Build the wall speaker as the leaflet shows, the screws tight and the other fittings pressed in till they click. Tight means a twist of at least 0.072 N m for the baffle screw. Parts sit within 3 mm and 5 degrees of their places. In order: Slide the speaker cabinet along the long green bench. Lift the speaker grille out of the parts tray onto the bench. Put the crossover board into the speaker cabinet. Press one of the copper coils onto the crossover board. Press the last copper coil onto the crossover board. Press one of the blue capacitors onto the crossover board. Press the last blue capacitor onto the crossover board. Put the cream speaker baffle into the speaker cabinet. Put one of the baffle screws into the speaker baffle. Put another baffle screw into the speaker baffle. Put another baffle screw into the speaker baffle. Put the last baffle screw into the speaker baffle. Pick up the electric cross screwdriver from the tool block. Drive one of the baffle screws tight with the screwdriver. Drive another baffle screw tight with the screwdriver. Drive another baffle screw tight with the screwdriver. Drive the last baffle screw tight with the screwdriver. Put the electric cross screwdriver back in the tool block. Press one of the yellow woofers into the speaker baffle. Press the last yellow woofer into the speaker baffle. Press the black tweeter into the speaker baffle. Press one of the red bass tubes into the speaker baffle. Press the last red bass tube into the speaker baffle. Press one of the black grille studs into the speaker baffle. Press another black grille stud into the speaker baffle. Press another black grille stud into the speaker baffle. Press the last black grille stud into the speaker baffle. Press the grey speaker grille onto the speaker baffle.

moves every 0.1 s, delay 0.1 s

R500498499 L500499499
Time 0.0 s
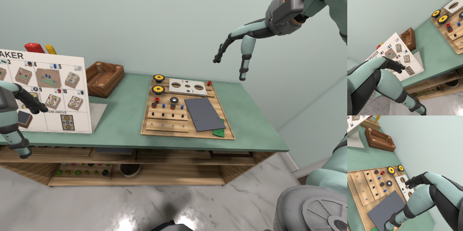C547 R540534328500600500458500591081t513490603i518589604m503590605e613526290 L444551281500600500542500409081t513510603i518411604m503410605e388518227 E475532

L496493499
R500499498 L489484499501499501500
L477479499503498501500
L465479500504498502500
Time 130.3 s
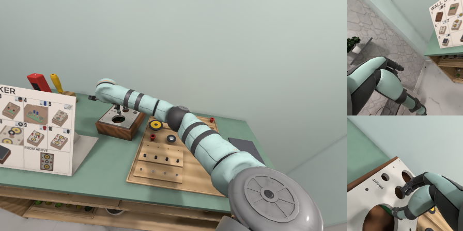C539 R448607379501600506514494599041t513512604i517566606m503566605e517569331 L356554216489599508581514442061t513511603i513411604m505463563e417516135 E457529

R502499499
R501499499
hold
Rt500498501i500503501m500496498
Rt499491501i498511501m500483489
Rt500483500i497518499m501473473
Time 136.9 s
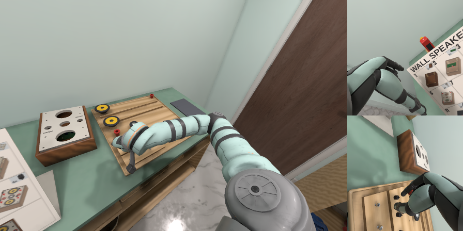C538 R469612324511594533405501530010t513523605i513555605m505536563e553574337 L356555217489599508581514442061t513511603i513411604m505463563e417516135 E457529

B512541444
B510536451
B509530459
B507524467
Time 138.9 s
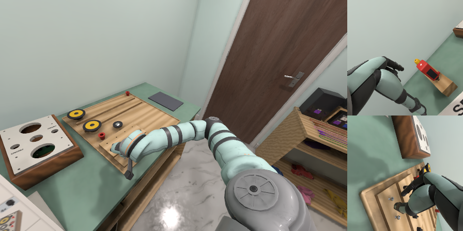C539 R467620323511594533404501529010t513523605i513555605m505536563e552579335 L356555217489599508581514442061t513511603i513411604m505463563e417516135 E457529

R500512501
R500512500
R500510500
R501506500
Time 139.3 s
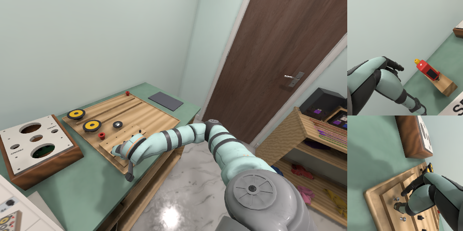C539 R466625323510594533404500528010t513523605i513555605m505536563e552582334 L356555217489599508581514442061t513511603i513411604m505463563e417516135 E457529

hold
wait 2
R500498499t500505500i500496500
R500497499
Rt500505500i500496500
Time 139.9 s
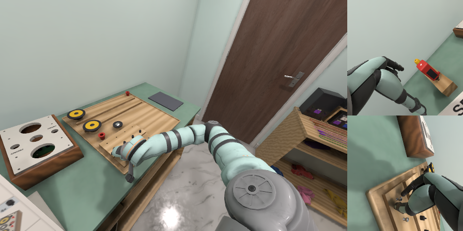C539 R466626323510594533404500528008t513524605i513554605m505536563e553583333 L356555217489599508581514442061t513511603i513411604m505463563e417516135 E457529

Rt499505500i500496500
Rt499505500i500496500
Rt500505500i501495500
Rt500502499i500498499
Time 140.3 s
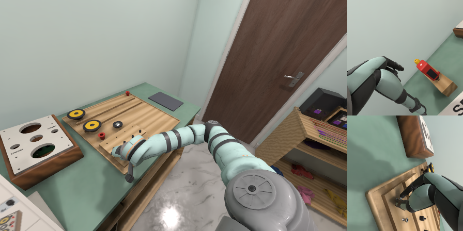C539 R466626323510594533404500528000t512530605i513549605m505536563e552583333 L356555217489599508581514442061t513511603i513411604m505463563e417516135 E457529

Rm500500499
Rt501502499m500500498
hold
R501498499i500499500m500500498
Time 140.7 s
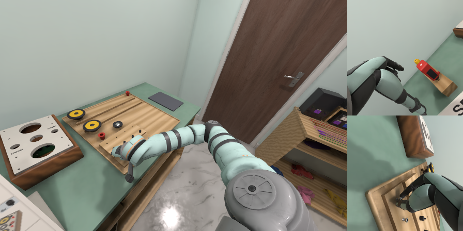C539 R466626323510594533404500528000t512530605i513549605m505536562e552583333 L356555217489599508581514442061t513511603i513411604m505463563e417516135 E457529

R501496499
R501495500
R501493500
R501490499
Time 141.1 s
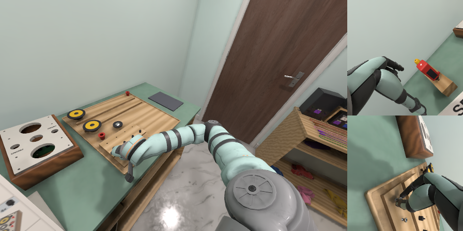C539 R466625323510594533404500528000t513530605i513549605m505537560e552583334 L356555217489599508581514442061t513511603i513411604m505463563e417516135 E457529

R502488499
R502487499
R501491500
hold
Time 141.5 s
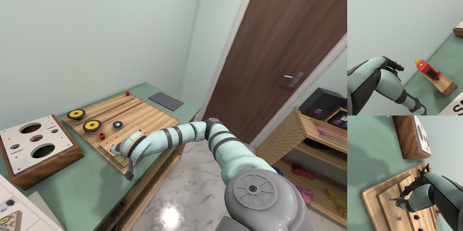C539 R467620323510594533404500528000t513530605i513549605m505537560e552580335 L356555217489599508581514442061t513511603i513411604m505463563e417516135 E457529

hold
R494489497500498500500
R485480494500495500500
R473478490500492500500
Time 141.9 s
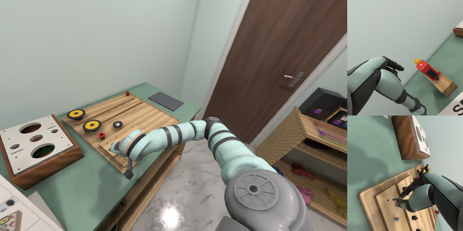C539 R465618322509594533404500527000t513530605i513549605m505537560e550579335 L356555217489599508581514442061t513511603i513411604m505463563e417516135 E457529

R462480485500488500500
R456483483500485500500
R454485482500485501500
R454486482500485501500
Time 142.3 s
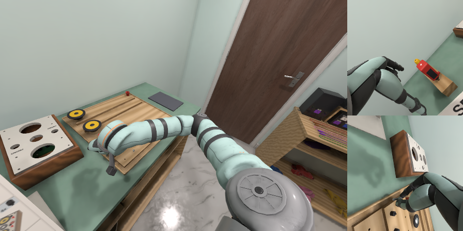C539 R449610317504594534401501510000t513530605i513549605m505537560e536577335 L356555217489599508581514442061t513511603i513411604m505463563e417516135 E457529

R454486482500484501500
R454486482500484501500
R454487482500485501500
R454487482500485501500
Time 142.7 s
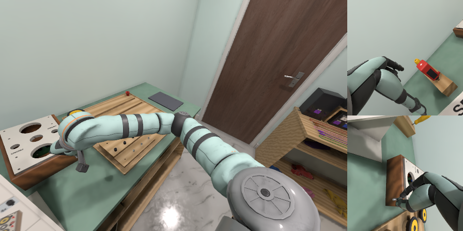C539 R428604308496594534401501487000t513530605i513549605m505537560e517575330 L356555217489599508581514442061t513511603i513411604m505463563e417516135 E457529

R454487482500484501500
R454489483500484501500
R457492484500486501500
R467500487500489501500
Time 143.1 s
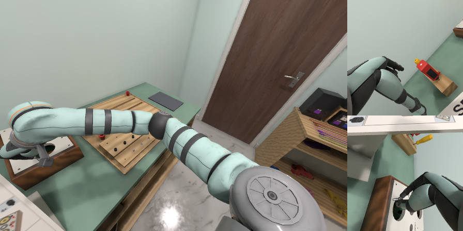C539 R407600300489594532407501464000t513530605i513549605m505537560e500571321 L356555217489599508581514442061t513511603i513411604m505463563e417516135 E457529

R479508492500492501500
R490507496
hold
hold
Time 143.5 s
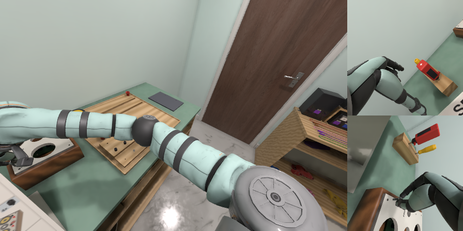C538 R396602296485594530412501453000t513530605i513549605m505537560e492570313 L356555217489599508581514442061t513511603i513411604m505463563e418516135 E457529

R502498500500500501500
R502499500
R502504501500500504500
R502509502500500507500
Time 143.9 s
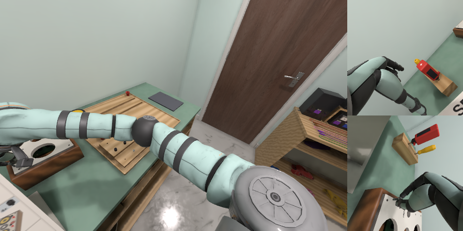C539 R395602296484594530412500453000t513530605i513549605m505537560e492570313 L356555217489599508581514442061t513511603i513411604m505463563e417516135 E457529

R502506502500500505500t499502499i500498499
hold
hold
hold
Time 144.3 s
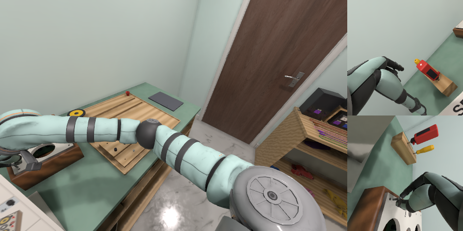C539 R395605297478593530412495453000t512530604i513549605m505537560e495574314 L356555217489599508581514442061t513511603i513411604m505463563e417516135 E457529

R502500499
R502502498
R502502499
R501502500
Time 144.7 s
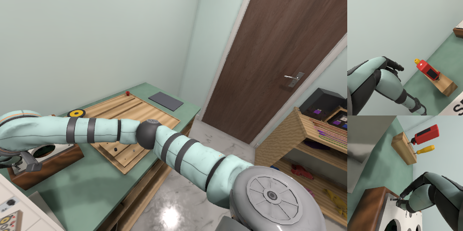C539 R395606296478593530412495453000t512530604i513549605m505537560e495575314 L356555217489599508581514442061t513511603i513411604m505463563e417516135 E457529

R501501500
R502501499
hold
hold
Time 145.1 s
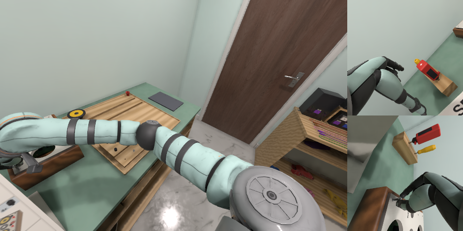C539 R395607296478593530412495453000t512530604i513549605m505537560e495575314 L356555217489599508581514442061t513511603i513411604m505463563e417516135 E457529

R501498500
hold
hold
Rt501502500
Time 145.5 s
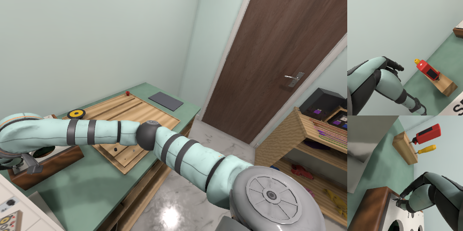C539 R395607296478593530412495453000t512530604i513549605m505537560e495576314 L356555217489599508581514442061t513511603i513411604m505463563e417516135 E457529

hold
hold
R501499500499501499500
R501500500
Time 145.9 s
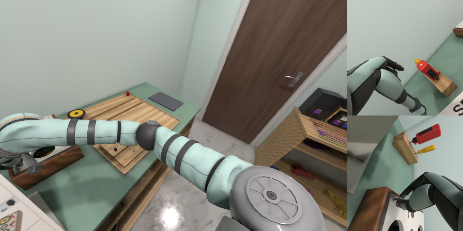C539 R395607296478593530412495453000t512530605i513549605m505537560e495576314 L356555217489599508581514442061t513511603i513411604m505463563e417516135 E457529

R502499500500500500500
hold
hold
hold
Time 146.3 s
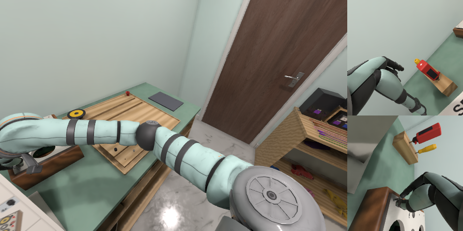C539 R395607296479593529412495453000t512530605i513549605m505537560e495575314 L356555217489599508581514442061t513511603i513411604m505463563e417516135 E457529

R501499500
R501500500
R502501500
R502501500
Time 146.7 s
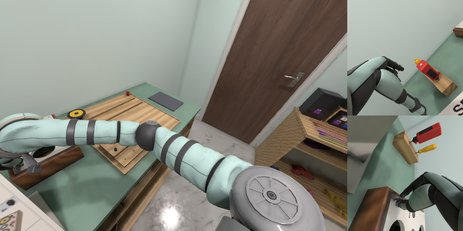C539 R395608296479593529412495453000t513530605i513549605m505537560e495576314 L356555217489599508581514442061t513511603i513411604m505463563e417516135 E457529

R502500500
R501500500
hold
hold
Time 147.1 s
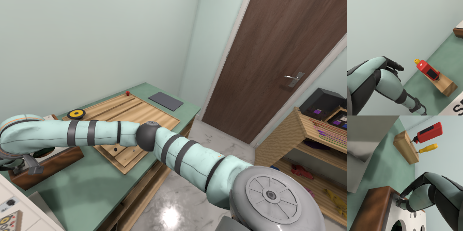C539 R395609296479593529412495453000t513530605i513549605m505537560e495576314 L356555217489599508581514442061t513511603i513411604m505463563e417516135 E457529

hold
Rt500501500i500499500
Rt500499500i500499500
Ri500501500
Rt500498500i500502500
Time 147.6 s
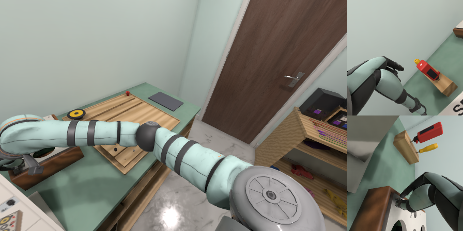C539 R395609296479593529412495453001t512529605i513549605m505537560e495576314 L356555217489599508581514442061t513511603i513411604m505463563e417516135 E457529

Rt500498500i500503500
Rt500497500i499504500
Rt500496500m500500501
Rm500500502
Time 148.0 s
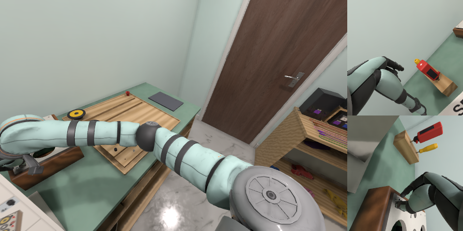C539 R395609296479593529412495453005t512527605i513552605m505537560e495576314 L356555217489599508581514442061t513511603i513411604m505463563e417516135 E457529

Ri500501500
hold
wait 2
R503488500i500502500
R506478501500501500500
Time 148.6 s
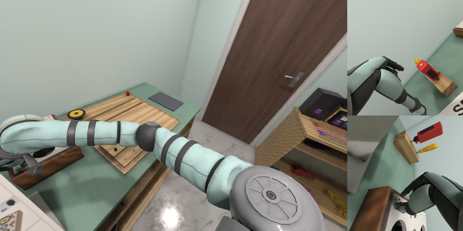C539 R395608296479593529412495453008t512524605i513553605m505537562e495576314 L356555217489599508581514442061t513511603i513411604m505463563e417516135 E457529

R519480508500503500500
R534488515500506499500
R542497518500508499500
R544503520500508499500
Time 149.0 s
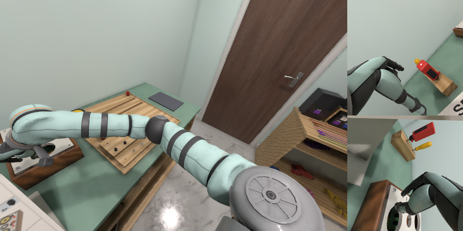C538 R405602301482593531409496459009t512524605i513555605m505537562e501574320 L356555217489599508581514442061t513511603i513411604m505463563e418516135 E457529

R545506520500508499500
R545507520499508498500
R545507520499508498500
R545507520500509498500
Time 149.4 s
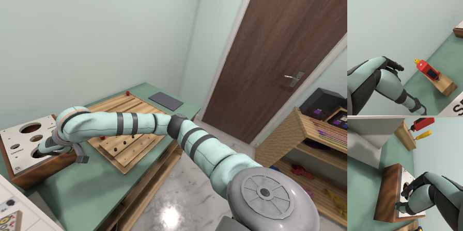C539 R425605310487594532405496471009t512524605i513555605m505537562e517577329 L356555217489599508581514442061t513511603i513411604m505463563e417516135 E457529

R545508520500509498500
R544508520500508499500
R544508520500508499500
R545507520500508498500
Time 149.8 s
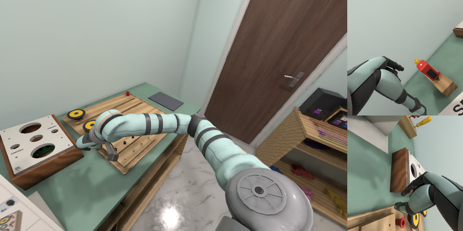C539 R444608319492594534401497483009t512524605i513555605m505537562e536578335 L356555217489599508581514442061t513511603i513411604m505463563e417516135 E457529

R545507520500509498500
R544508520500509498500
R542511519500508499500
R538513517500507499500
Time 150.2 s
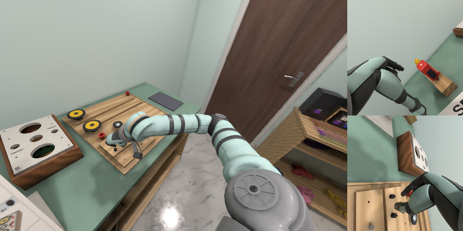C539 R463612328498594535400499496009t512524605i513555605m505537562e555576336 L356555217489599508581514442061t513511603i513411604m505463563e417516135 E457529

R529516512500505499500
R518516508500503499500
R508510504
R502502500
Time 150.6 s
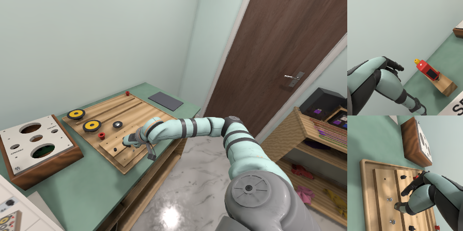C539 R474619333501594534400500502009t512524605i513555605m505537562e568575333 L356555217489599508581514442061t513511603i513411604m505463563e417516135 E457529

hold
hold
R500505500500501500500
R500512500500501501500
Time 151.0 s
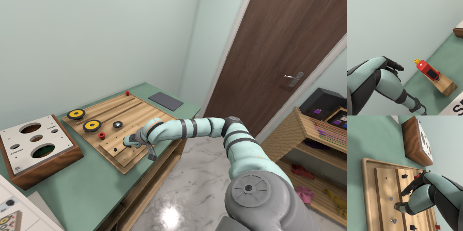C539 R474620333501594534400501503009t512524605i513555605m505537562e569575333 L356555217489599508581514442061t513511603i513411604m505463563e417516135 E457529

R500513500
R501510500
R501505499
hold
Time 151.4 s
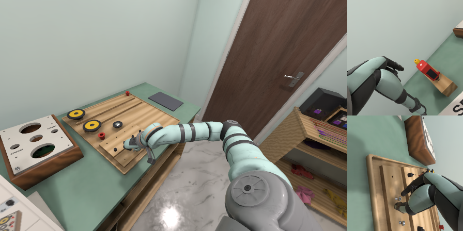C539 R474626334501594534400500503009t512524605i513555605m505537562e569579332 L356555217489599508581514442061t513511603i513411604m505463563e417516135 E457529

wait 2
R500499500t501506499i500496500
hold
R500498500t500506500i500496500
Ri500496500
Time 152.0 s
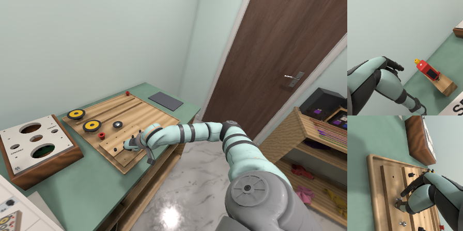C539 R473626334501594534400500503004t513528604i513553605m505537562e568579332 L356555217489599508581514442061t513511603i513411604m505463563e417516135 E457529

Rt500503500i500496500
Rt500499500i500496500
Rt500502499i500499499
R501499500t500503499i500499499m500500499
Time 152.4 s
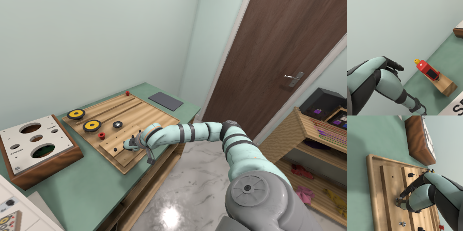C539 R473626334501594534400500503000t513530605i513549606m505537562e568579332 L356555217489599508581514442061t513511603i513411604m505463563e417516135 E457529

Rt500504499
Ri500498500m500500498
hold
hold
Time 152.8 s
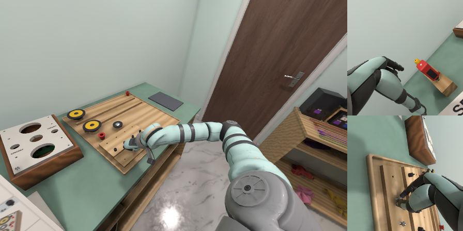C539 R473626334501594534400500503000t512531604i513549605m505537561e568579332 L356555217489599508581514442061t513511603i513411604m505463563e417516135 E457529

hold
hold
R501498499
R501496499
R501495500
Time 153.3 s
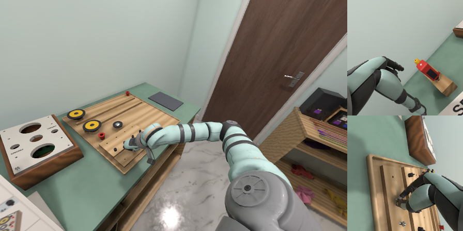C539 R473626334501594534400500503000t512531604i513549606m505537560e568579332 L356555217489599508581514442061t513511603i513411604m505463563e417516135 E457529

R501493500
R501490500
R501487500
R501487499
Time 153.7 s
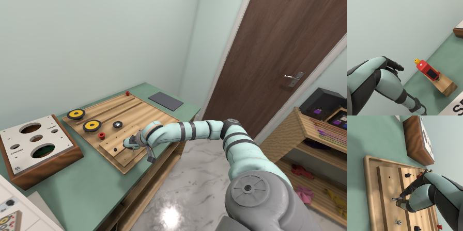C539 R473622334501594534400500503000t512531604i513549606m505537560e569577332 L356555217489599508581514442061t513511603i513411604m505463563e417516135 E457529

R501491499
hold
hold
hold
R495488499
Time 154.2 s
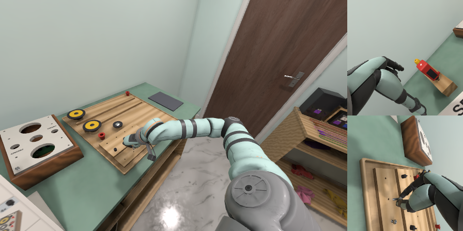C539 R473620334501594534400500503000t512531604i513549606m505537560e568575333 L356555217489599508581514442061t513511603i513411604m505463563e417516135 E457529

R487478497
R475475494
R464474492
R457475492
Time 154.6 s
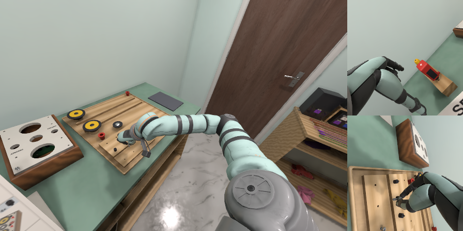C539 R467613332501594534400500503000t512531604i513549606m505537560e561574335 L356554217489599508581514442061t513511603i513411604m505463563e417516135 E457529

R454477491
R453479490
R454480490
R453482490
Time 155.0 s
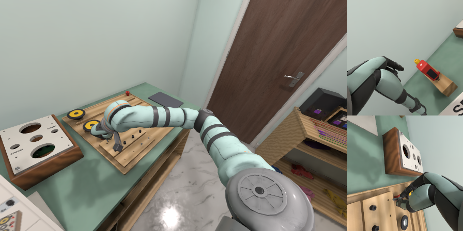C539 R447603328502594534400501503000t512531604i513549606m505537560e538573336 L356555217489599508581514442061t513511603i513411604m505463563e417516135 E457529

R452485490500500500500
R453489491
R456495491
R469507494
